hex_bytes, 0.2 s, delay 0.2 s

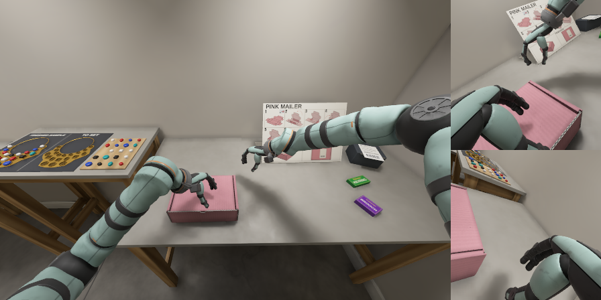R 99 441 451, -23 97 -8, -59 -8 80, 39, tips 12 13 105, 18 65 106, 3 64 106. L -48 420 290, 40 90 -17, -24 -8 -97, 61, tips 13 -3 105, 18 -76 106, 3 -76 105. Base. Camera 544, 0 62 78, 100 0 0

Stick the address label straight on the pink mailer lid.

7EE8068127EC80A812A4280D82E7F38007E07F38007F47F373682177C742766A6F3E1800800800800800800800800800800800800
